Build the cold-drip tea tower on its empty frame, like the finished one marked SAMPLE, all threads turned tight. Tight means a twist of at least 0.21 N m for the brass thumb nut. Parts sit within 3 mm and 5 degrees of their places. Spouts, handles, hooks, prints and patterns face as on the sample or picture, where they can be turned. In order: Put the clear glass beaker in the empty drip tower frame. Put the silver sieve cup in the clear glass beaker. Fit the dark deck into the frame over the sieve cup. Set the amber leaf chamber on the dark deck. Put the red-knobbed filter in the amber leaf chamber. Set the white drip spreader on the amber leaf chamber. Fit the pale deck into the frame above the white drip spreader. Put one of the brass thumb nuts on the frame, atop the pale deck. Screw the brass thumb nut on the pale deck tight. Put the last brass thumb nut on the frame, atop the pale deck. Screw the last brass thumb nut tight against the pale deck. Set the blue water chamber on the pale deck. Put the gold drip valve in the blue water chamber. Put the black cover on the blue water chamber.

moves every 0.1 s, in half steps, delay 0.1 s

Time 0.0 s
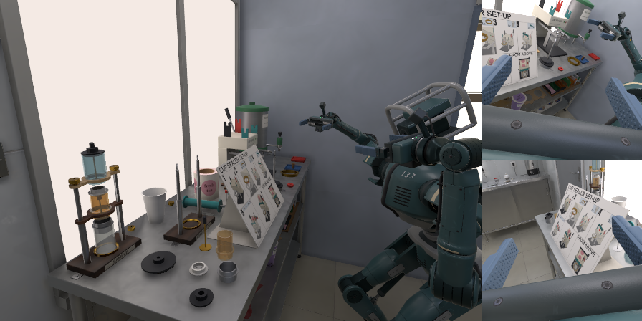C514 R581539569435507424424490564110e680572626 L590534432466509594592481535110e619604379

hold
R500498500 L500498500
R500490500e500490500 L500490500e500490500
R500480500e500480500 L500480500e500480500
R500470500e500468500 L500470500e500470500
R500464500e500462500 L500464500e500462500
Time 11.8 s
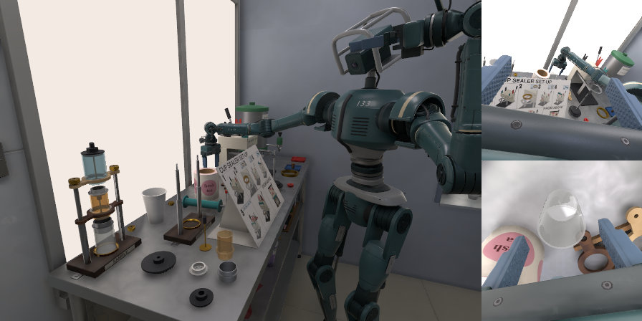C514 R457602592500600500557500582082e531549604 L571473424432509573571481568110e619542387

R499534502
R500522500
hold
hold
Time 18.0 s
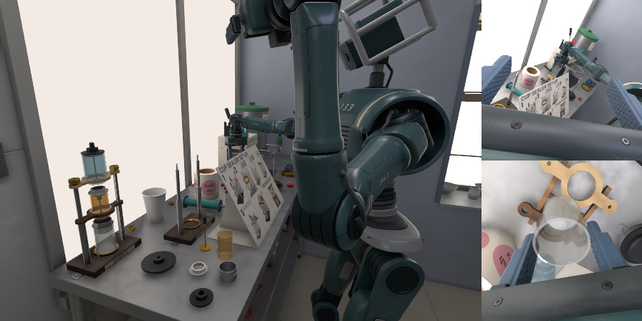C514 R491590596500600500590500543057e561544571 L507473394477509597595481524110e530542338

R500442500
R500418500
R500398502
R500392500
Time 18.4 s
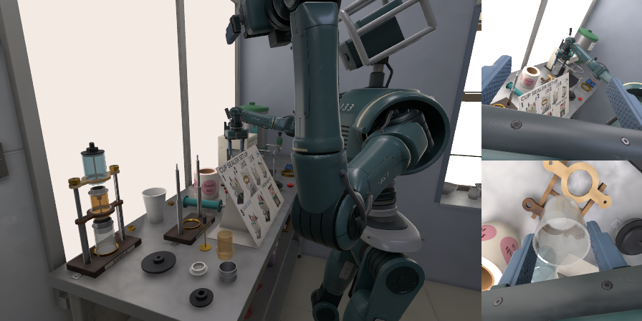C514 R491579596500600500590500543057e560540572 L507473394477509597595481524110e530542338

R500390500e482446500
R498390498e482432500
R497388492500496500500e484426498
R493392481500492500500e487414496 Le500500500
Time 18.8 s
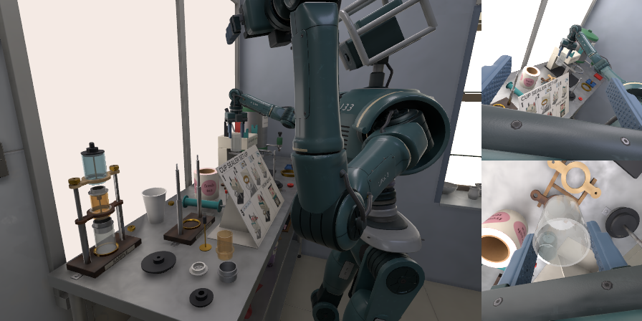C514 R491556596500600500590500543057e557529572 L507473394477509597595481524110e530542338

R487398463502484500500e493406493
R483406448502476500500e492412487
R479418436500468500500e487426479
R477432430500464500500e485438476
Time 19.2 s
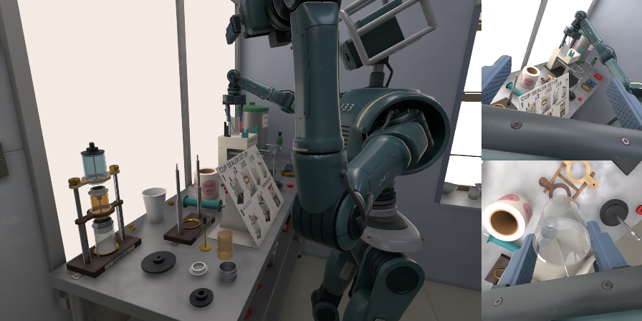C514 R488533587500600500583500555057e554507569 L507473394477509597595481524110e530542337

R474444427500462500500e484446474
R474450423500462500500e478452471
R473456421500462500500e476460469
R471460419500462500500e473464465
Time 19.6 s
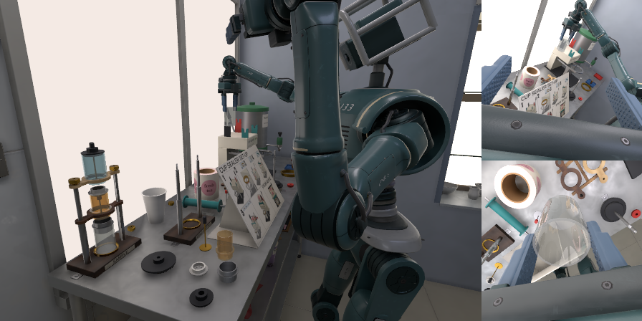C514 R483522574500600500568500574057e551499565 L507473394477509597595481524110e530542337

R471466417500462498500e468468460
R470470413500462500500e470472460
R470476411500462500500e474468457
R470480411498462500500e478460453
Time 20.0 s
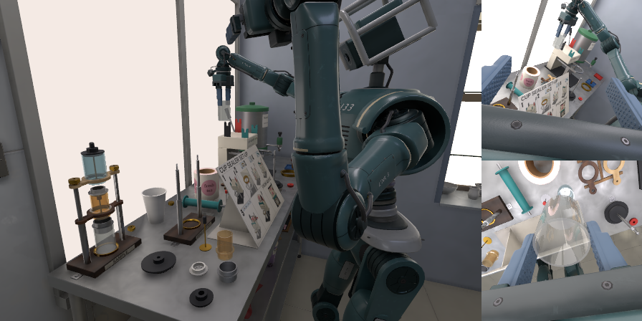C514 R477515556500600500545500590057e545492557 L507473394477509597595481524110e530542337

R470484411498462500500e477460447
R468488411500462500500e472472443
R468492411500462500500
R470498411500464500500
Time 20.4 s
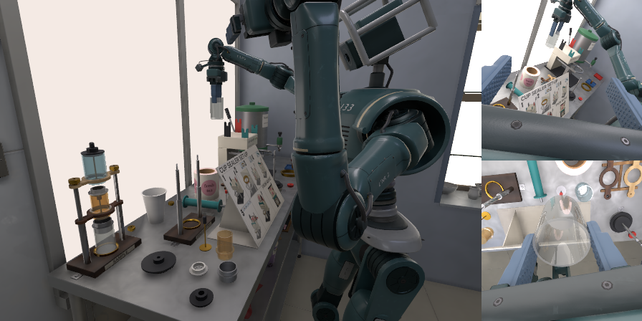C514 R470511535500600500514500599057e537485543 L507473394477509597595481524110e530542337

R470502411500464500500
R470508411500462500500
R468514409500462500500
R468518411500462500500
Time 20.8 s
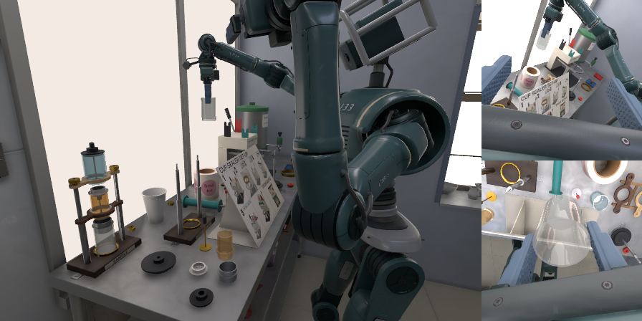C514 R464512518500600500490500600057e532485533 L507473394477509597595481524110e530542337

R470524413500462500500
R471530415500462500500
R473540419500462500500
R474546423498462500500
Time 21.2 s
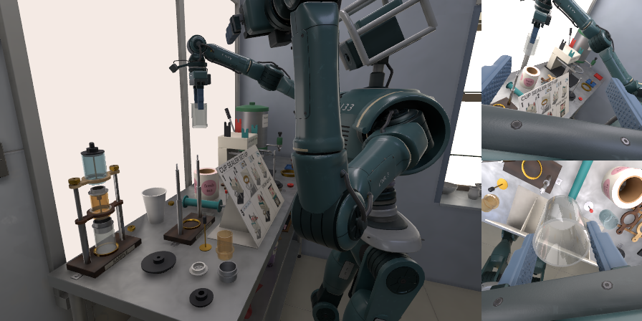C514 R458517500500600500463500593057e525488519 L507473394477509597595481524110e530542337

R474554429498462500500
R477562434500462500500
R480572440500462500500
R483578448500462500500
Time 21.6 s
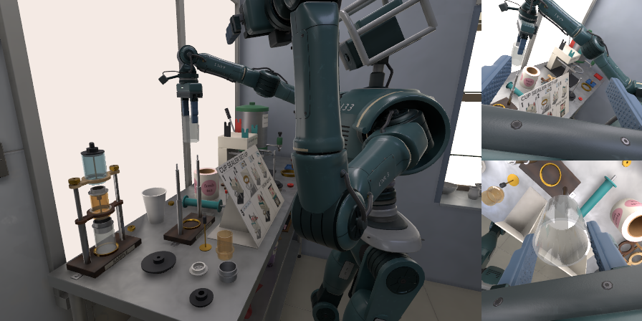C514 R452530483500600500436500577057e520496504 L507473394477509597595481524110e530542337

R486590457500466500500
R488600467500472500500
R491606479500480500500
R496608486498488500500
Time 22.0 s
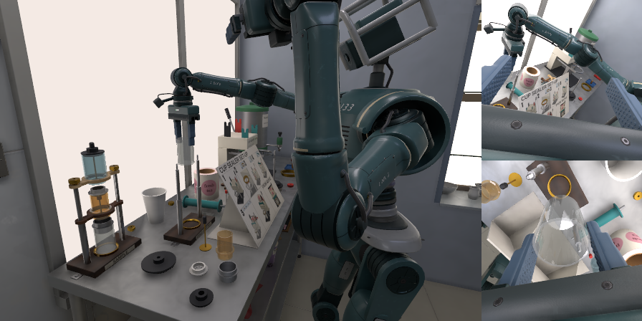C514 R449547475501600500421500562057e518504502 L507473394477509597595481524110e530542337

R499608496498494500500
R500608500
R500608500
R502608498
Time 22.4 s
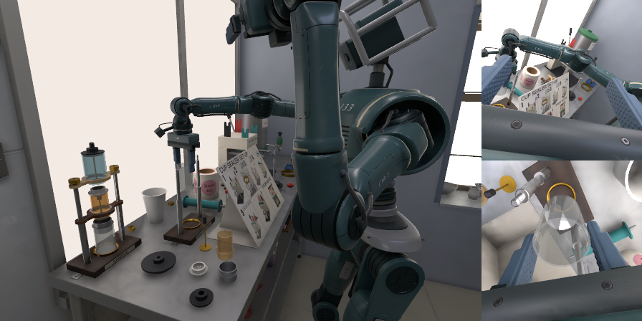C514 R448570474501600499418501557057e516514506 L507473394477509597595481524110e530542337

R502602498
R500588500
R500552500
R500518500
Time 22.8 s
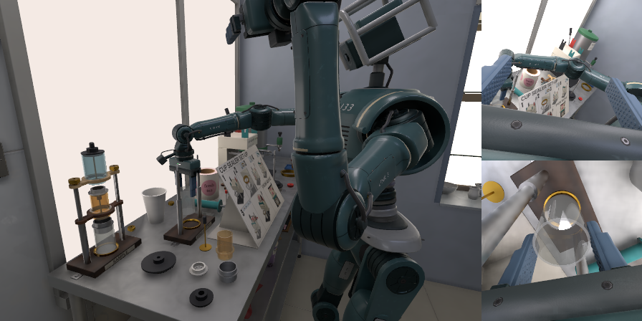C514 R449593474501600500418501557057e516527504 L507473394477509597595481524110e530542337

hold
hold
R500510500
R500522500
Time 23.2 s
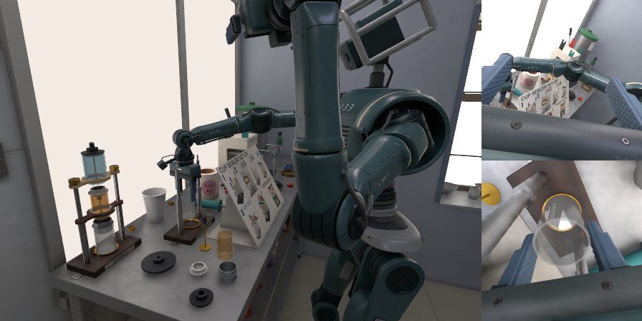C514 R449594474500600500418501557057e516527504 L507473394477509597595481524110e530542337

R500520500
hold
hold
hold
R507502505500500502500
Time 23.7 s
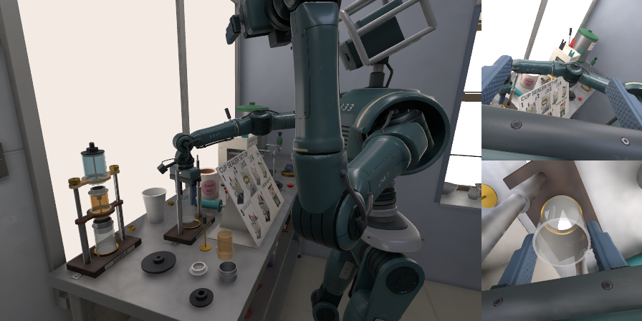C514 R448597474501600500418501557057e516529503 L507473394477509597595481524110e530542337

R513506510
R514512512
R511516507498500500500
R506518503
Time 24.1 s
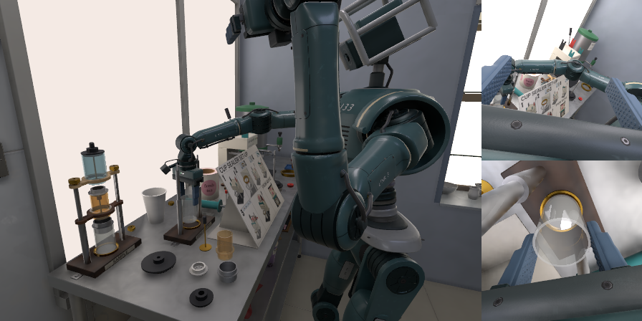C514 R451599476499600500418500557057e516529509 L507473394477509597595481524110e530542337

R502514502
R500512500
R500512498
R500512500
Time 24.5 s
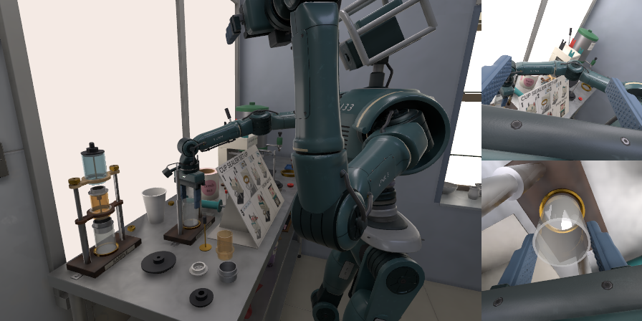C514 R451602476499600499418500557057e516530510 L507473394477509597595481524110e530542337

R500510500
hold
hold
R500500500500500500510 L498512502
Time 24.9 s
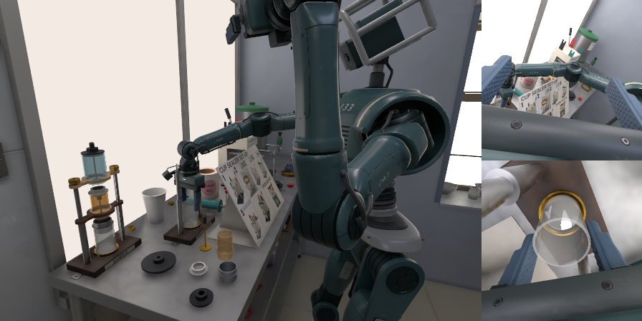C514 R451604476499600499418500557057e516531509 L507473394477509597595481524110e530542337

R500500500500500500509 L497528504
L493552507496498499500
R500498500 L489574511492496497500
R500486500 L486594514485492494500
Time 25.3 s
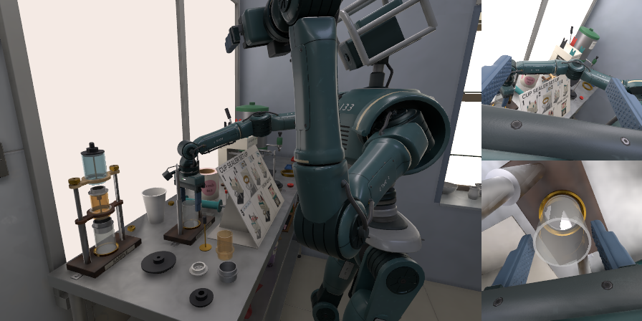C514 R451604476499600499418500557066e516531509 L506480395476511596595481526110e533550338

R500472500 L486606514481490490500e534556502
R500456500 L486612514476486489500e540552499
R500442500 L486612514474486487500e542544497
R500418500 L484610514474486487500e544538494
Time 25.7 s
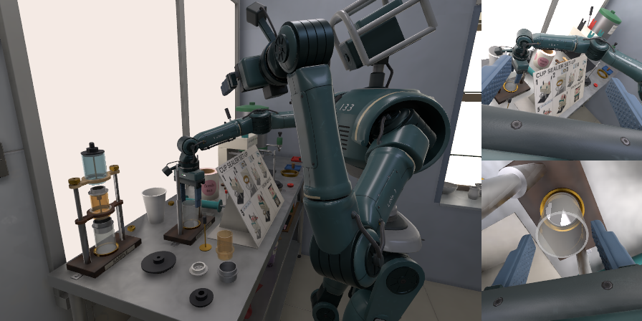C514 R451599476499600499418500557066e516528510 L503500398471523593592479534110e539559338

R500402502 L483610512474486487500e542536497
R498392502 L485610512474486487500e542532497
R500390500500500500500 L485610512474486487464e542528497
R500390500 L485610512474486487500e540526497
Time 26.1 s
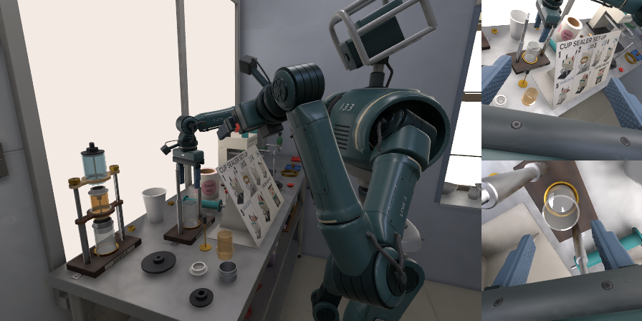C514 R451576476499600499418500557066e517515513 L500526401464545582585479549110e551568337

R502392502500502500500 L487610510474486487500e538522497
R512400515499508504500 L487610510474486487500e534518500
R524414531497516508500 L487608510474486487500e530516500
R537434548494524513500 L487608512474486489500e524514501
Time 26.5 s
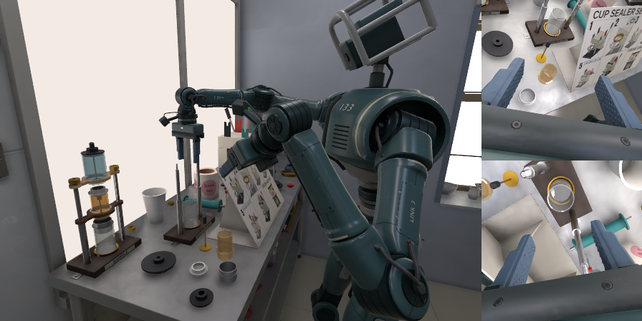C514 R452557477498600499419499559066e518506515 L497547403461560570578481559079e557572337

R544452555492530517500 L487608512474484489500e519514504
R548466558490532517500 L487608510474484487500e511512509
R550472560490532517500 L487608508474486487500e506514513
R553478564490532517500 L487608508474486487500e500516518
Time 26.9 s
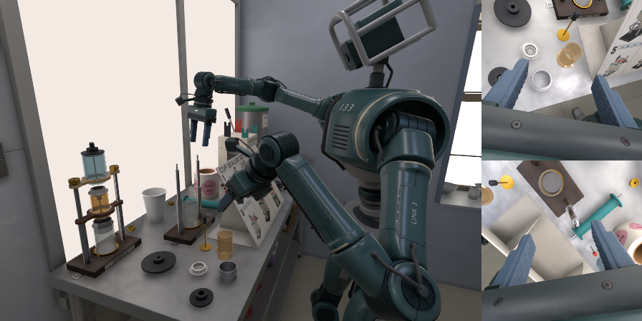C514 R461545488485599495433494574066e527498536 L494569405461575553570487570074e561575338

R553482564490534517500 L487606510474486489500e497520523
R553486564490534517500 L487604510474486489500e497522525
R553488564490532517500 L489604509478488489500e498522531
R553490564492532517500 L489596508483490492500e504522528
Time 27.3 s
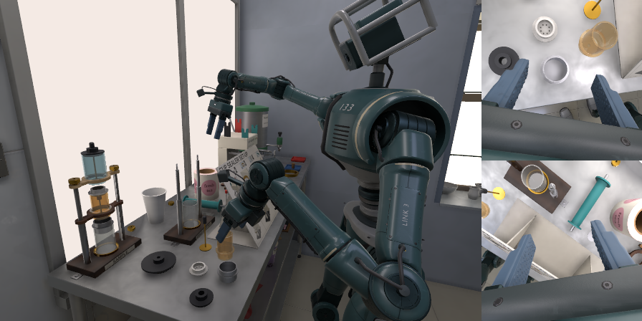C514 R472541501470595494454492589066e541497556 L492592407463586534562495578074e561579343

R555490565492532517500 L491586509489494495500
R553492566490532517500 L493562507
R553494568490532517500 L495538505498498500500
R553494568492534517500 L498516502
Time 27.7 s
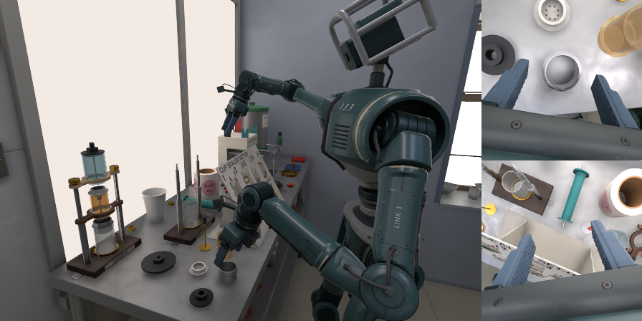C514 R483539515457590496478493597066e558501570 L490610409466590525558500581074e562583347

R553496568492532517500 L500504500500500500500
R555496567492528515500 L500500498
R555498565493524511500
R543500551497514506500
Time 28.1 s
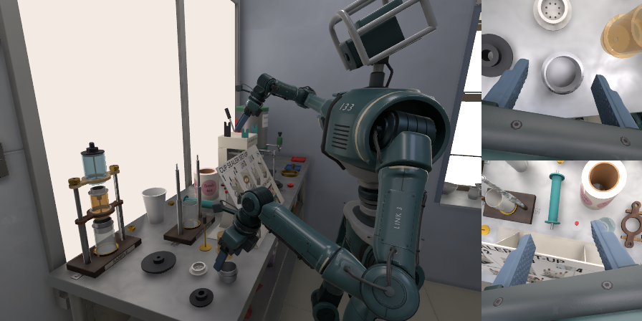C514 R495538529445584502501498600066e577509579 L489612409465591524558500582074e562583348

R527502533500506502500
R510502515500502500500
R503500504
R500500500
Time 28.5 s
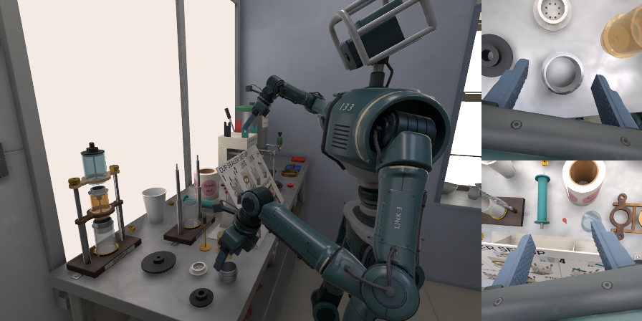C514 R501538537443582505508500600066e587515581 L489612409465590525558500582074e562583348

hold
L500500502
L501508504
L499516506
L501526506
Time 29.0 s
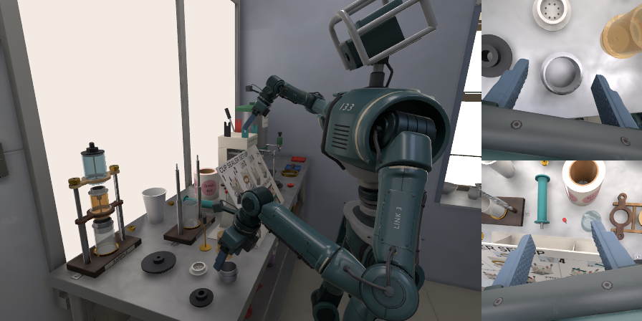C514 R501538537443582504508500600066e587515581 L489613410465590525558500582074e562584348

L501530504
L500526502
L500518502
L500510500
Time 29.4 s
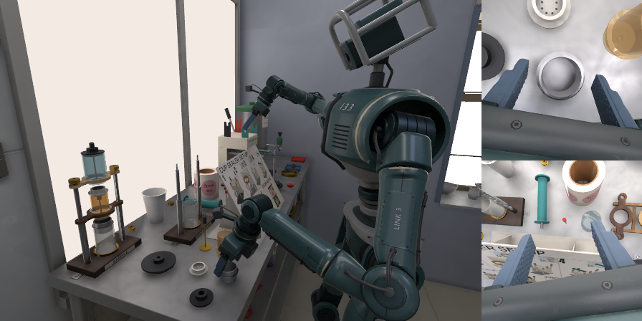C514 R501538537443582504508500600066e587515581 L489618411465590525558500582074e564585349

hold
hold
L500498500500500500471
hold
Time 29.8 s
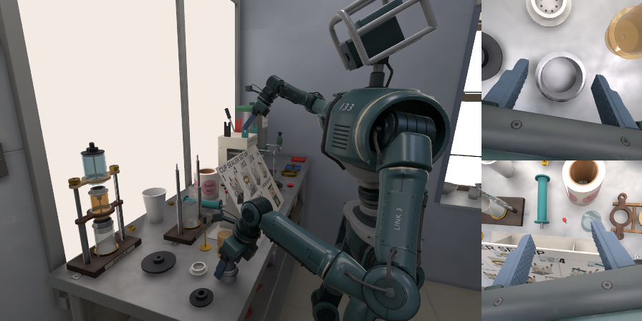C514 R501538537443582504508500600066e587515581 L489619411465591525558500582074e564585349

hold
hold
hold
hold
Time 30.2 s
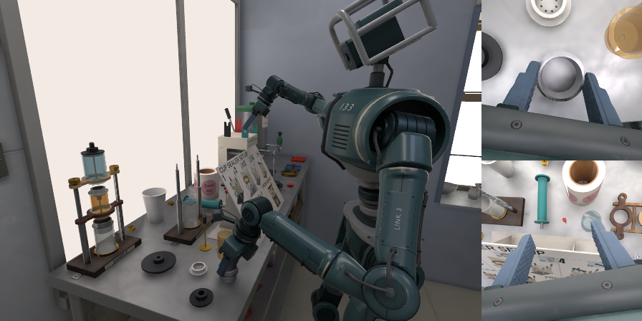C514 R501538537443582504508500600066e587515581 L489619411465591525558500582050e564585349

hold
L500500500500500500493
L500500500500500500504
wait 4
L500488500
L500472500
L500448500
L500430500
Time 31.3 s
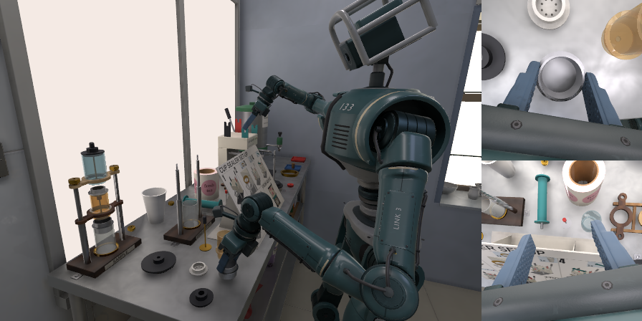C514 R501538537443582504508500600066e587515581 L489615411465591524558500582050e563584349

L500410500
L500398500e453486508
L498390502e440472502
L497390506e425448486
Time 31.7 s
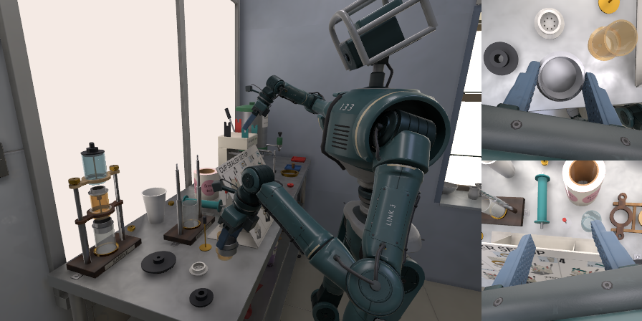C514 R501538537443582504508500600066e587515581 L489596411465591525558500582050e556582349

L492394515500498500500e415426481
L487398526502494500500e412418491
L481402539502492500500e410414508
L476406550500492500500e410412522
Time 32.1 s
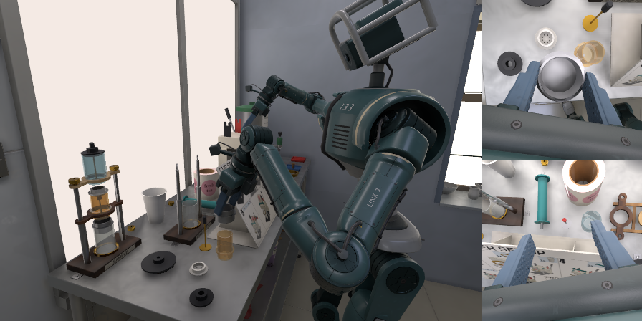C514 R501538537443582505508500600066e587515581 L487574414465591523555500583050e539568346

L470414562500492500500e414410536
L465422569502492500500e423408544
L462432578502492500500e432406549
L461440584502494500500e441404556
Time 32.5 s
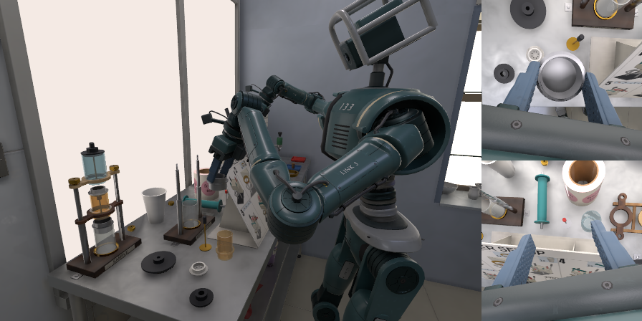C514 R501538537443582505508500600066e587515581 L481557427464591521550500587050e521549353

L457452586500492502500e451420571
L453462591500492502500e461444584
L454476595502492502500
L452488597502492502500
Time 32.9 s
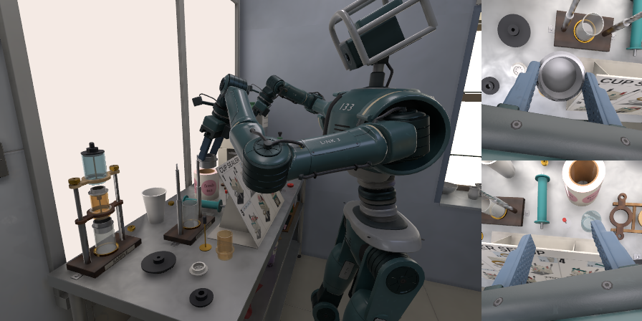C514 R501538537443582505508500600066e587515581 L472547446463591518545500589050e510532368

L452506595500492502500
L454522593500492500500
L457542586502492500500
L462562578502494502500
